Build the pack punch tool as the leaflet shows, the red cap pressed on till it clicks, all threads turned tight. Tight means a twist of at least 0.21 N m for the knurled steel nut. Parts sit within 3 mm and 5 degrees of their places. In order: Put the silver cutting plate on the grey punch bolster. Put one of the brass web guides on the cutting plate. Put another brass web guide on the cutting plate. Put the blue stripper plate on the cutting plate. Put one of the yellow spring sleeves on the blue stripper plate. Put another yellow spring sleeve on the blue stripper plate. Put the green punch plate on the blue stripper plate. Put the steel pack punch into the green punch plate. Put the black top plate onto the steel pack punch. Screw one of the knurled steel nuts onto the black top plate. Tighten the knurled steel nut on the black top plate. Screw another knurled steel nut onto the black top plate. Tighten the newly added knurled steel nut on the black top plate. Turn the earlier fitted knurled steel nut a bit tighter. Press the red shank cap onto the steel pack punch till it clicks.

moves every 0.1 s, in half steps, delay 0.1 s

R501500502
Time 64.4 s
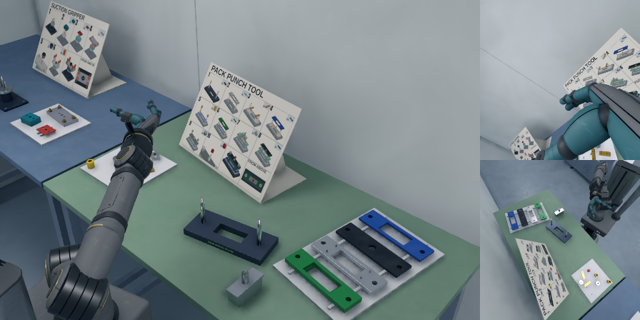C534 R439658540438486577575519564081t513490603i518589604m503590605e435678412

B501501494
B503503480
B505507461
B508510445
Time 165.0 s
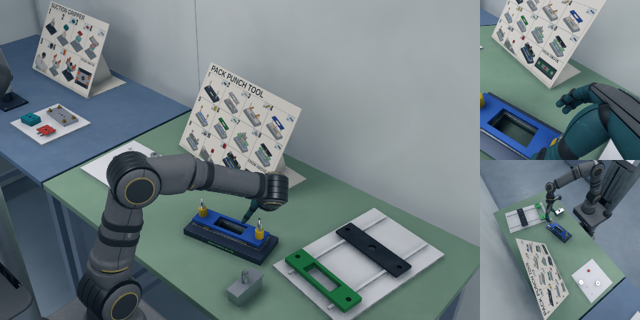C534 R513722517458589516551509585068t513499605i521580606m506579605e454652458

R604522415479530469500
R604528415479530467500
R603532415479530467500
R601538418479528467500
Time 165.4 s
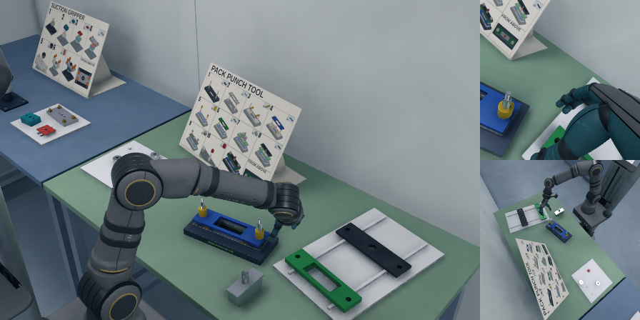C534 R531726503477597511567508574068t513499605i521580606m506579605e455652457

R598544421481528468500
R590546428484524472500
R575542439485520475500
R548530461
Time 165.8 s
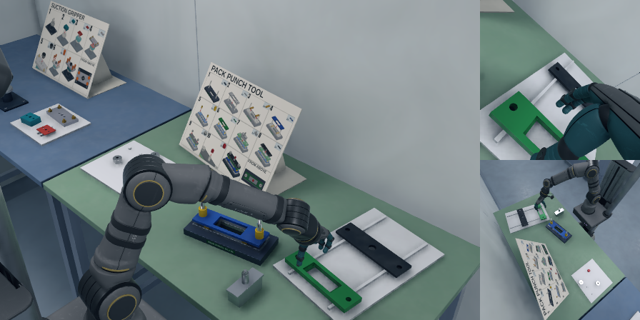C534 R547733490494600503578502563068t513499605i521580606m506579605e460654459

R523516482495506491500
hold
hold
hold
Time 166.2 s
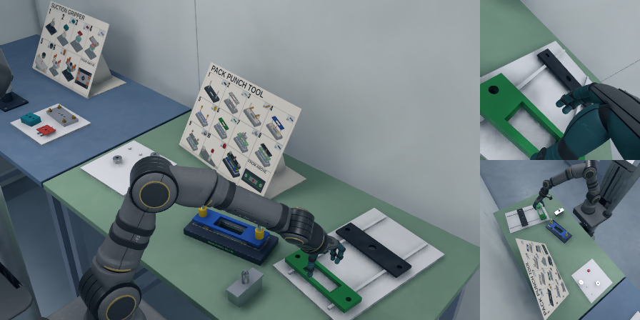C534 R552736486500600500580500559068t513499605i521580606m506579605e463656459

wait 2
R503514503
R504530507499498498500e513510513
R504542507
R501544504
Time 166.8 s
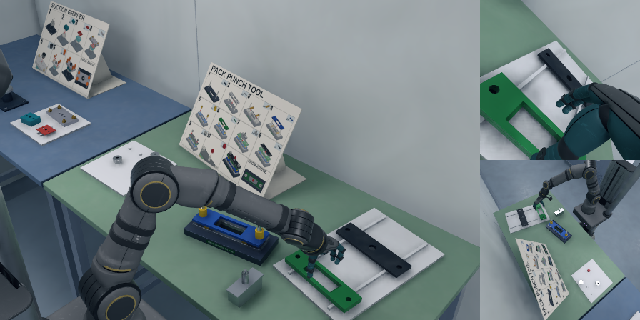C534 R552738486500600500580500560068t513499605i521580606m506579605e463656460

R500538500
R499532498
R500524500
R502516499
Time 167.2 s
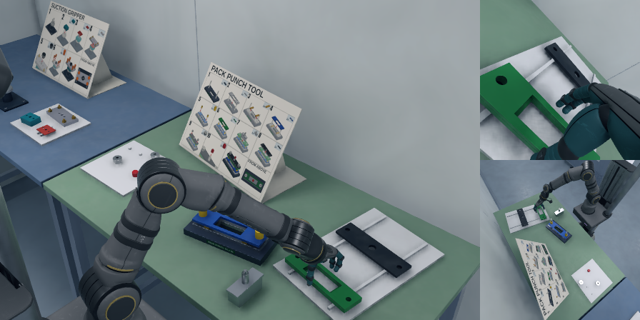C534 R552744487501600500580500560068t513499605i521580606m506579605e466658461

hold
hold
R500500500
hold
hold
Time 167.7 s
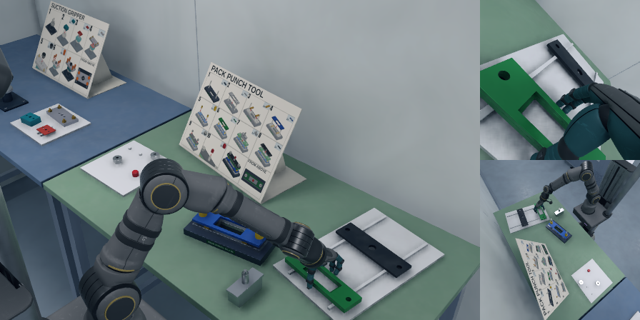C534 R552747487501600500580499560068t513499605i521580606m506579605e467658461

Rt500504500i499497500m500495500
hold
Ri500497500m500495500
Rt499503500i500497500m500495500
Rt499503500i500497500m500495500
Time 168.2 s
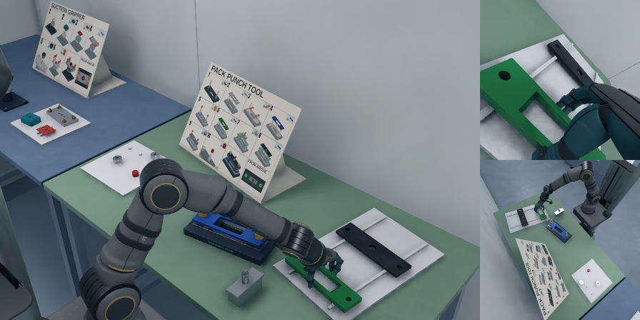C534 R552747487501600500580499560060t513503605i520577606m506574605e467658461

Rt500503500i500497500m500495500
Rt500500499i500497500m500501500
Rt500498500i500497500m500501500
Ri500497500
Rt500504501i500500499m500498500
Rt501513500i500496500m500494499
Rt501521498i499493500m499491498
Rt501522497i499490500m499490498
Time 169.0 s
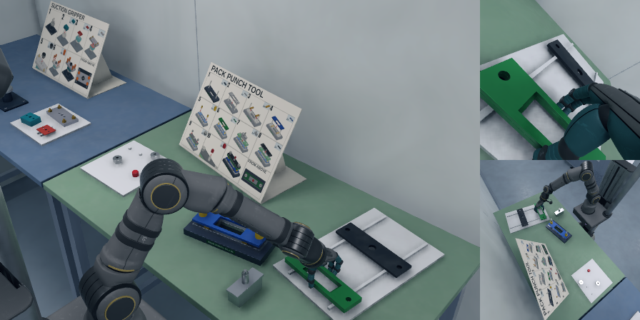C534 R552747487501600500580500560055t513505605i520572605m506572605e467658461

Rm500489498
R501490502i500489499
R501470504
R497444518501496502500
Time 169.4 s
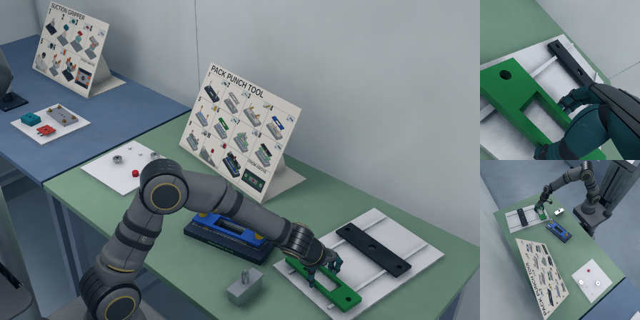C534 R552747487501600500580500560053t513507605i520572605m506572605e467658461

R492418534503494503500
R485402556504490505500
R474396574504488507500
R459400585504484507500
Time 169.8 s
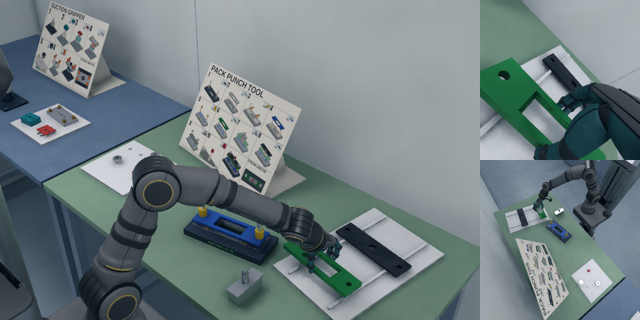C534 R551736491499600501578500562053t513506605i520571605m506572605e463656461

R444408590503482508500
R426420590502480506500
R413432588501478504500
R402446585501478502500
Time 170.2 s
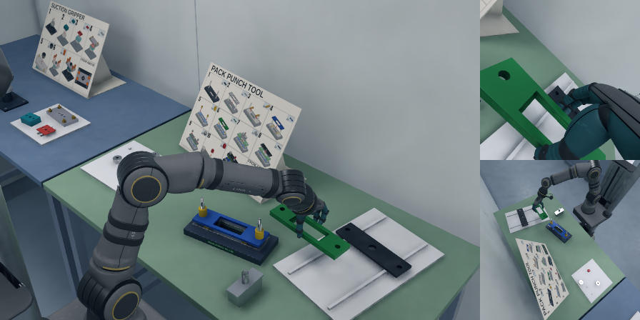C534 R543720506495600502572502570053t513506605i520571605m506572605e456654461

R394456581500478500500
R386470576499478498500
R377486568499480496500
R373504557498480494500
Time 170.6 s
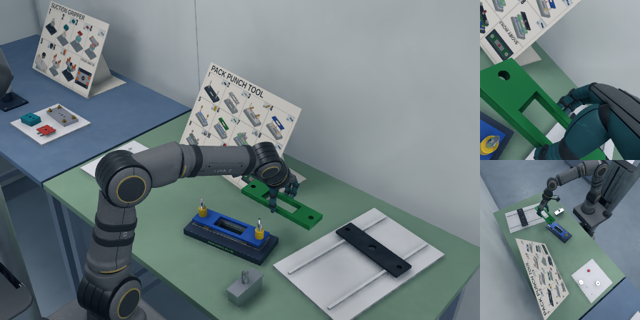C534 R526713519495600502562502578053t513506605i520571605m506572605e448651457

R370522545498482494500
R382538533498484494500
R401554520500488494500
R434550511
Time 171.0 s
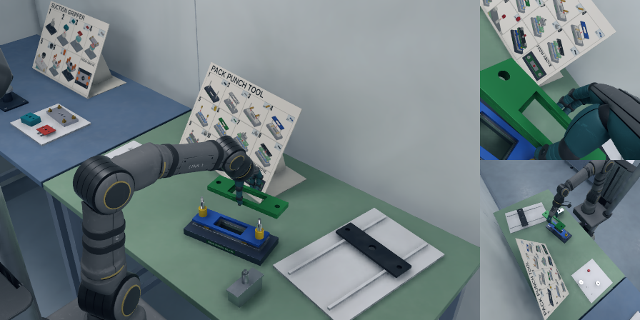C534 R505715528499600500554500584053t513506605i520571605m506572605e441649449

R466534505
R488512502500498500500
hold
hold
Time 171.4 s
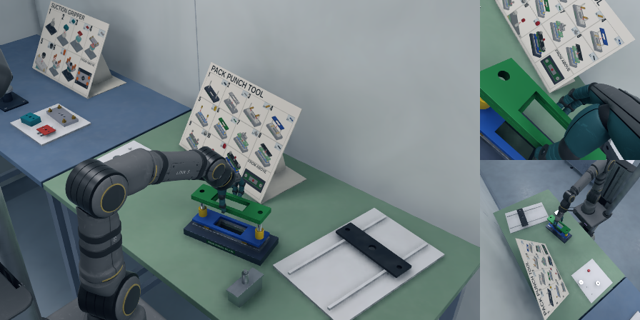C534 R496722529501600501551499586053t513506605i520571605m506572605e440649447

hold
R502502499
R500504500500502500500
R500508500
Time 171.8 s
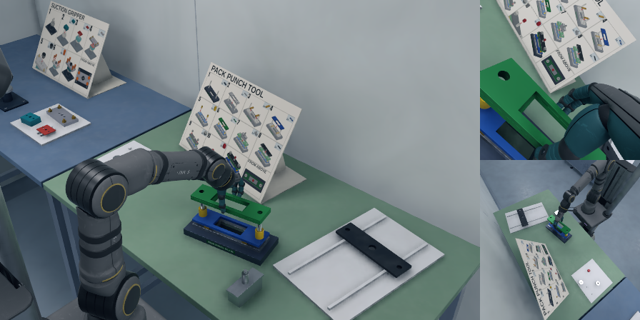C534 R496722529501600500551499586053t513506605i520571605m506572605e440649447

R500510500
R502514499
R502516499
R502518499
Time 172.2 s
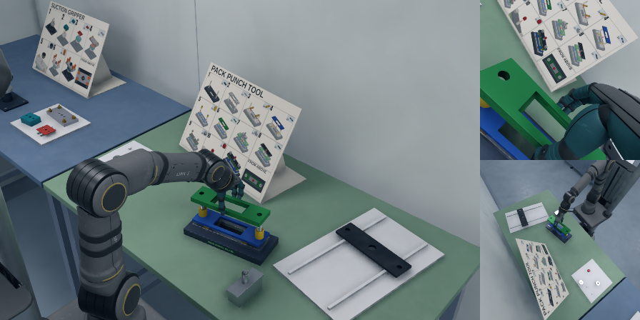C534 R496724529501600500552499586053t513506605i520571605m506572605e440649448

R502522499
R502528499
R500536500
R500532500
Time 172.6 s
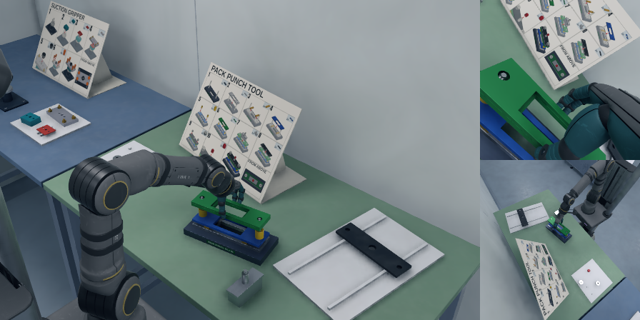C534 R496728529501600500552499586053t513506605i520571605m506572605e441649449

R500524500
Rt502521498i499490500
R502504499
hold
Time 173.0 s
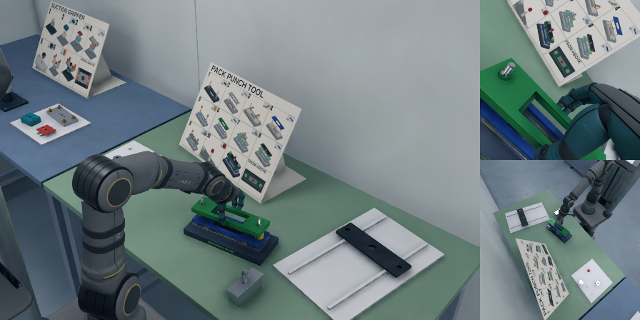C534 R496733529501600500552499586053t513506605i520572605m506572605e442649451

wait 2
R502502499t501511500i499495500m499495500
Rt500501500i500500501m500499500
Rt500499500i500501500m500501500
R502496499t500499500i500501500m500502500
R504480499499504503500t500498500i500502500m500502500
R509460495500510500500t500498500i500503500m500503500
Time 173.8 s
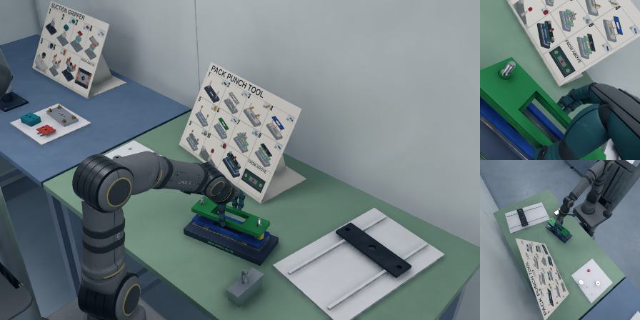C534 R496733529501600500552499586057t513504605i520573606m506574605e442649451

R517442488500522500500t500493500i500508500m500508500
R525434479500534500500
R529436473500544500500i500504499
R530444469500550500500
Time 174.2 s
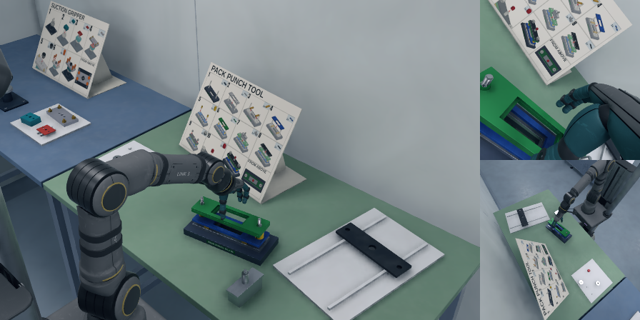C534 R499724527500600500562499578071t513497605i520581606m506581605e440649448

R527454466500550500500
R523462463500550500500
R522470459500550500500m499500500
R520476458500550500500
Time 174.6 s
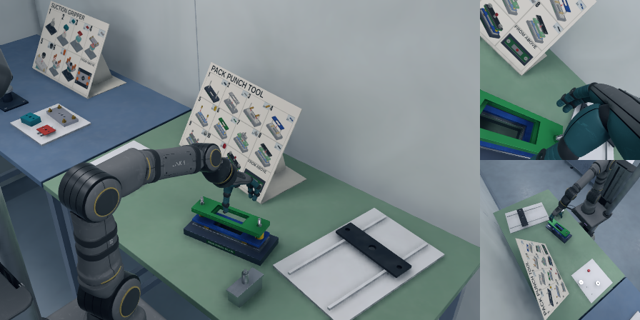C534 R503716521500600500582499558072t513497605i520581605m506582605e437649444

R517484456500550500500
R515488457500550500500
R513492456498550501500
R514494453498550501500
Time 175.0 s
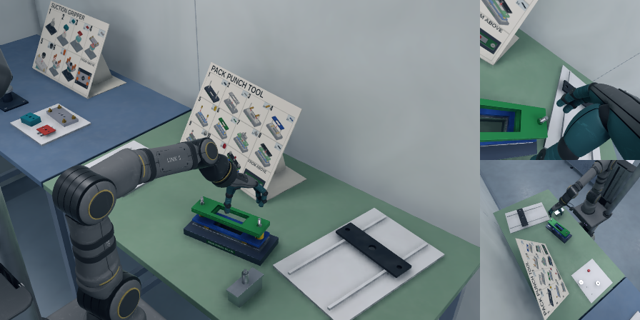C534 R505713514501600501595499532072t513497605i520581605m505582605e435649442

R511498452498550501500
R511500450500550500500
R508504449500550500500
R508506447500550500500
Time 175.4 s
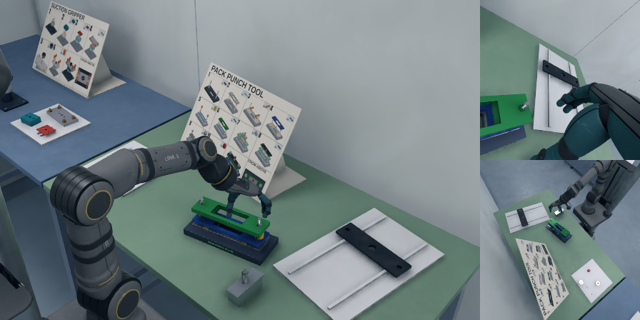C534 R507713506500600500600500504072t513497605i520581605m505582605e434649442

R505512446500550500500
R505518446498548501500
R502524442498548501500
R499530441498550501500
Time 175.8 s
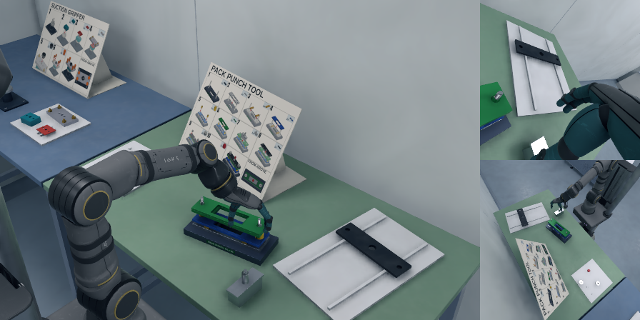C534 R508715497500600500597500476072t513497605i520581605m505582605e434649442

R496538438500550500500
R494544437500550500500
R491552435500548500500
R490552438498544501500
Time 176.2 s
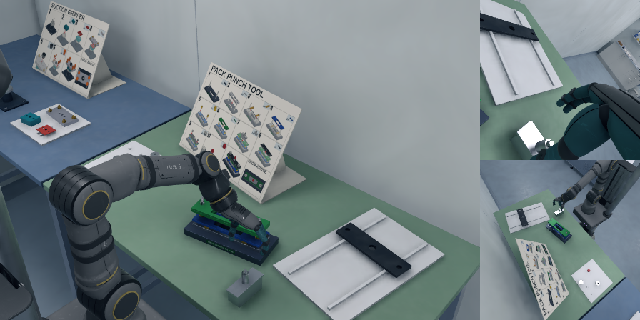C534 R507721487500600500586500449072t513497605i520581605m505582605e434649442

R492538456498530501500
R496520476
hold
hold
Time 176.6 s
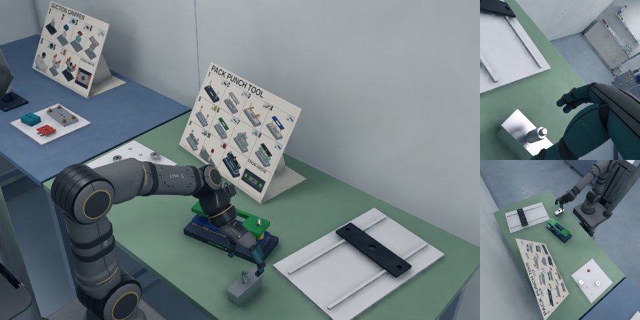C534 R506727480500600500577500436072t513497605i520581605m505582605e434649443

R503500501
hold
R503506501t500505500i500494500m500494500
R502518499t500511500m500489500
R502530499503502501500t500510500i500494500m500494500
R502536499t500504500i500494500m500495500
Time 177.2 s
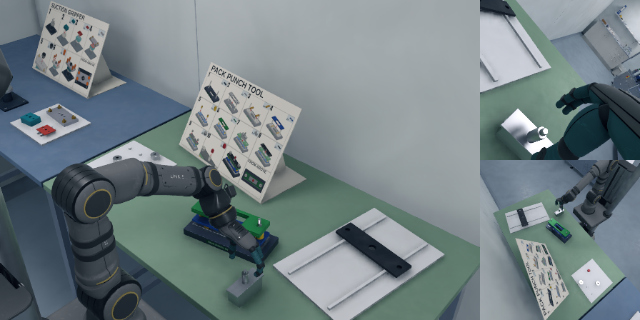C534 R506728480500600499577499436062t513502605i520577605m505576605e435649443

R501538497t500499500i500498500m500499500
R501540497500502500500t500508499i499495500m500495499
R501540497t500501500i500498500m500498500
R502540499t500506500i500495500m500496500
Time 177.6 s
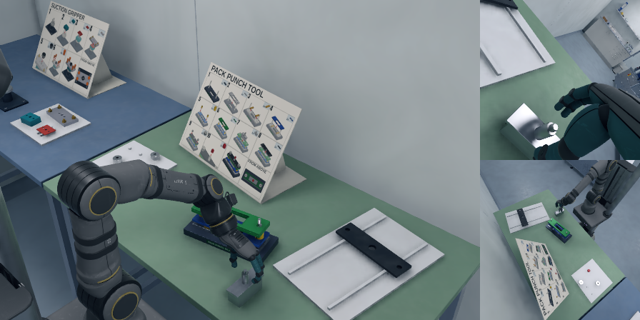C534 R506735479500600500576500435052t513507605i520572605m505572605e437649446

R502538499t500498500i500501500m500501500
R500534500i500501500
R500528500
R500520500
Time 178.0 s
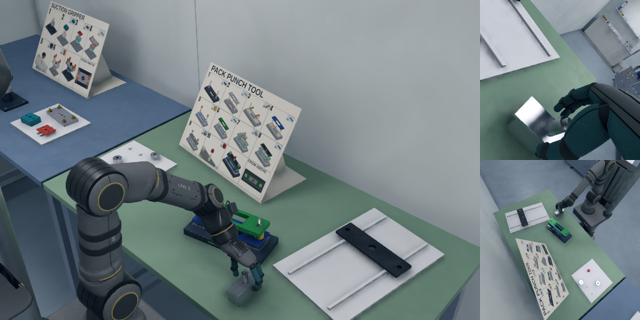C534 R506741479500600500575500434049t513509605i520570605m505570605e440649449

R502512499
R503506501
hold
hold
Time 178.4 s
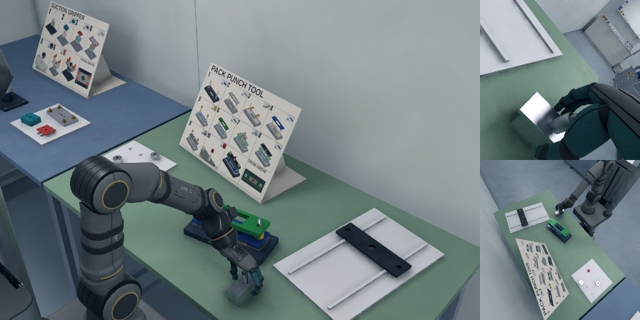C534 R506744479500600500576500434050t513508604i520570605m505571605e441649450

hold
Rt500503500i500497500m500498500
Rt500505500i500495500m500495500
Rt500505500i500495500
Rt500505500i500495500m500495500
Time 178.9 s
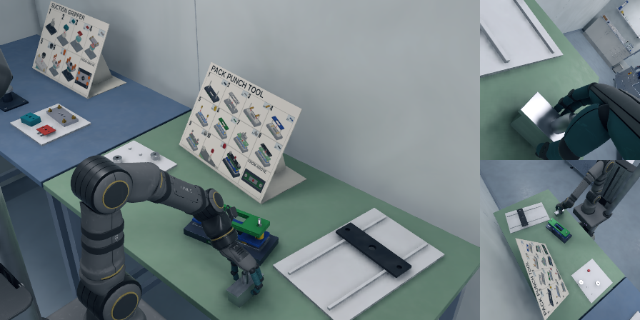C534 R506744480500600500576500434044t513511604i520567605m505568605e441649450

Rt500504500i500495500m500496500
Rt500504500i500495500m500496500
Rt500504500i500495500m500496500
Rt500499500i500501500m500496500
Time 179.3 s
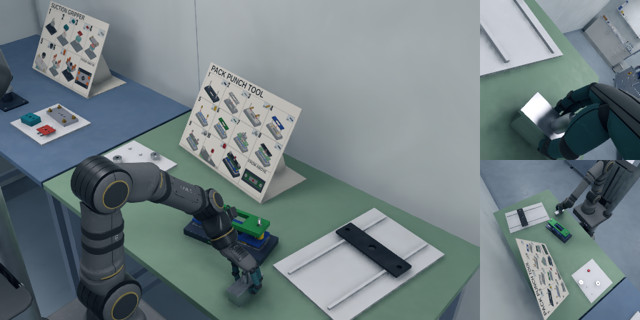C534 R506744480500600500576500434035t513515605i520562605m505563605e441649450

Ri500501500m501496500
Rt500507499i499496499m500498499
R500500500t501521495i499489498m500492497
Rt503532489i498483496m499486495
R500496500t503534487i498483495m499484494
R502480499i498482495m499483494
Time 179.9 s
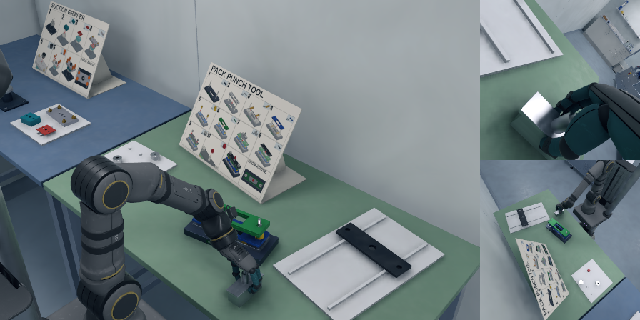C534 R506744480500600500576500434030t513518604i520560605m505560605e441649450

R503456503500498500500i498481495
R505422515500490500500
R508394531500480500500
R512370549500466500500
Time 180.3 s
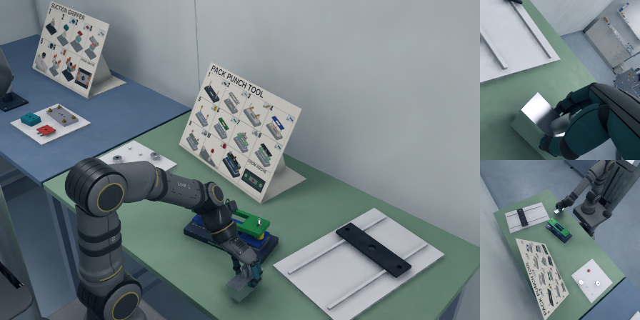C534 R506737481500600500577500437030t513518604i519560606m504560605e439649448

R513366559500458500500
R511374564500452500500
R509390565500450500500e493502479
R504408564500450500500
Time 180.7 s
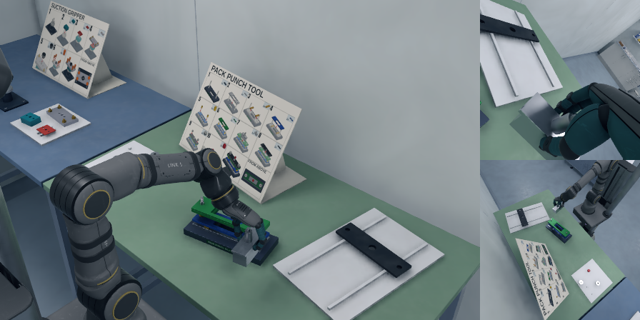C534 R508717490500600500590500456030t513518604i519560606m504560605e434649442

R503420560502450499500
R500436557502450499500
R499444555502450499500
R496456552500450500500
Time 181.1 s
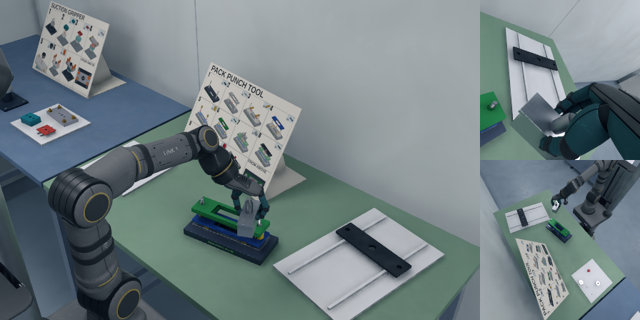C534 R508705500500600500599500484030t513518604i519560606m504560605e434649440

R494462551500450500500
R493470549500450500500
R491472549502450499500
R491478549500450500500
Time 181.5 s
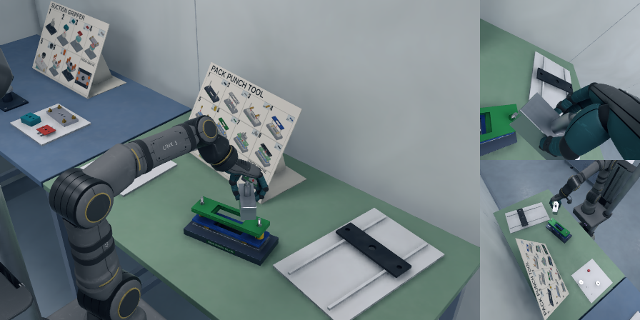C534 R507700509500600500599500513030t513518604i519560606m504560605e434649440

R490482547500450500500
R488488546500450500500
R487496544502450499500
R484504541502450499500
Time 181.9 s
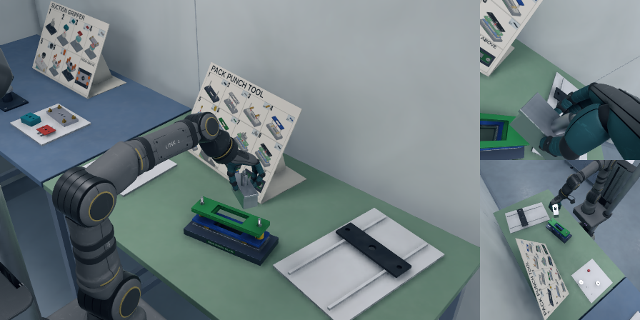C534 R505698517500600499592501540030t513518604i519560606m504560605e435649441

R482516540502450499500t502533487
R478528537500450500500
R476542535501450502500
R473558532501450502500
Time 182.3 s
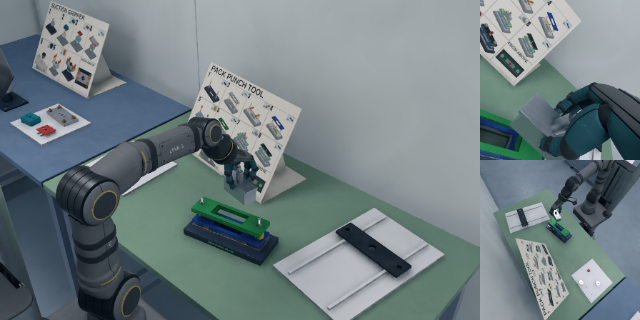C534 R502702524500600500576500565030t512518604i519560606m504560605e437649442

R471570528500452500500
R473580521500458500500
R478580516500468500500
R487558506500480500500
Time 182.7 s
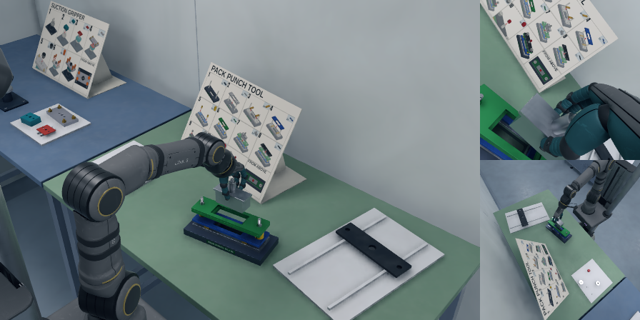C534 R497715529500600499556501583030t512518604i519560606m504560605e439649444

R494528502
hold
hold
hold
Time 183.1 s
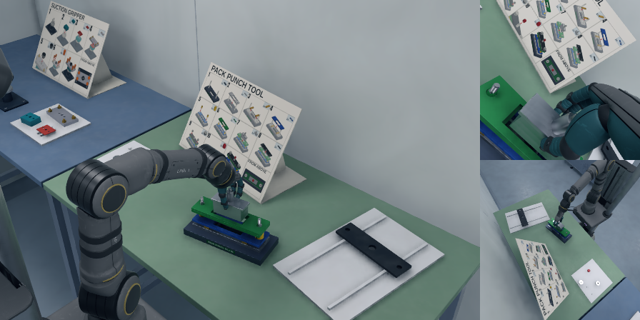C534 R496721529500600499551500586030t512518604i519560606m504560605e440649447

R500494500501500504500
R499496503503498508500
R499500503
R500504500
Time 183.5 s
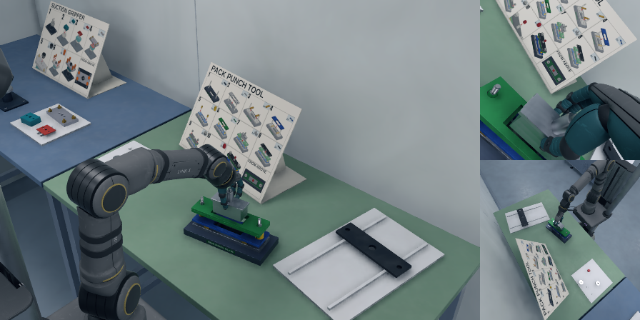C534 R496721530498600500551501586030t512518604i519560606m504560605e440649447

R502508499
R501512497
R502516499
R499518498
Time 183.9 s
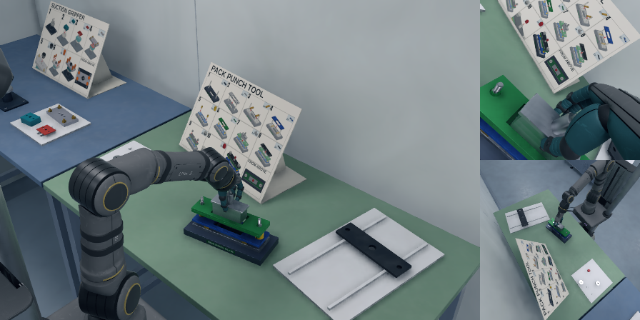C534 R496724530497600500550501586030t512518604i519560606m504560605e441649448

R499522498
R498524501
R496522501
R495518504
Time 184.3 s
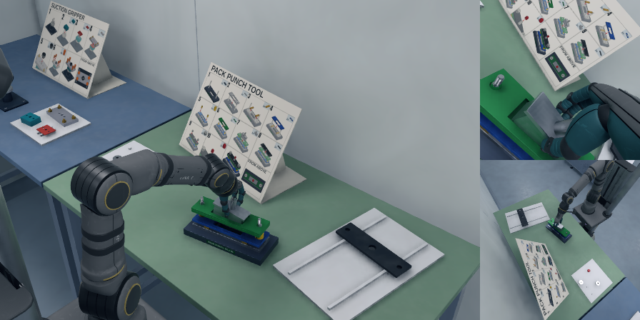C534 R497727529497600501551500586030t510517604i519559605m504560605e441649449

hold
hold
R494516502
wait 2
R494506502
R494496502
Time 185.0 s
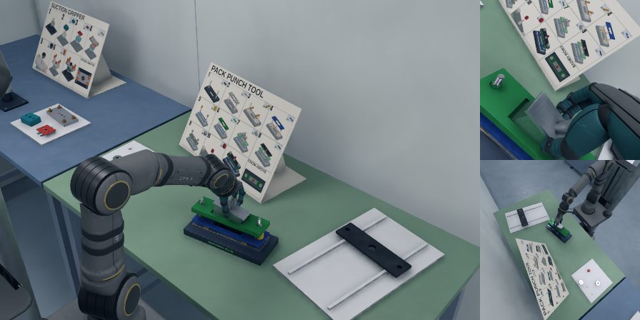C534 R497727529497600502551500586030t510517604i519559605m504559605e441649450

R494484502
R494478502
R494478502
R496484501
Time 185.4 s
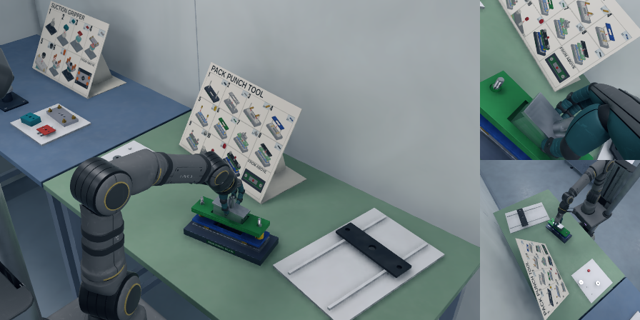C534 R496725529497600501551501586030t511517604i519559606m504560605e441649449

hold
R500492500500500500500t505534487i499482494m501485494
hold
hold
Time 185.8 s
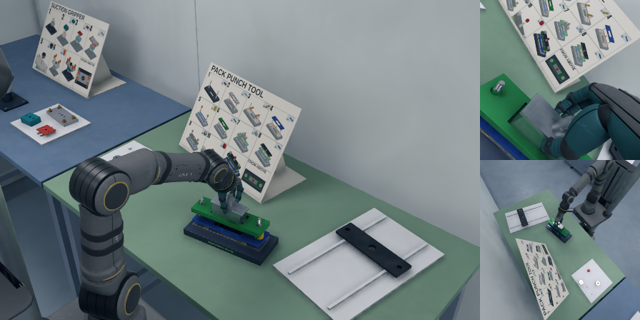C534 R496725530497600501550501586030t511517604i520559606m505560605e441649448

hold
R500478500495502491500
R500466500491504484500
R501466502491504484500
R500480500494502489500
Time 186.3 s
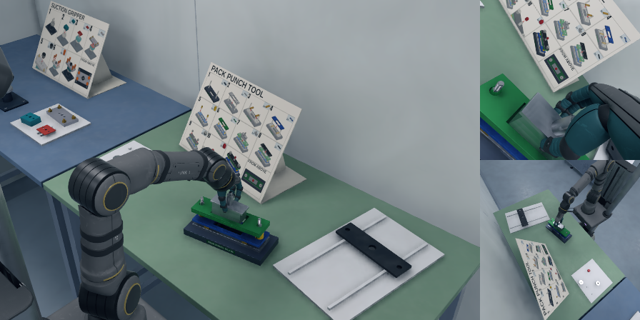C534 R496723530500600498551501586030t512517604i520559606m506560605e440649448

R500496500
R502506499
R502508499
R502512499
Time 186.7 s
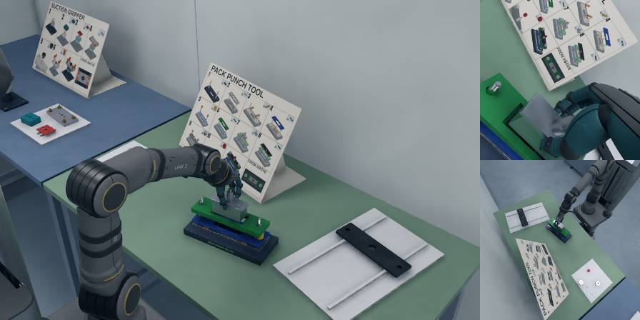C534 R496722530505600496552501585030t512517604i520559606m506560605e440649447

R499516498t505534487
R499520498
R499520498
R502520499
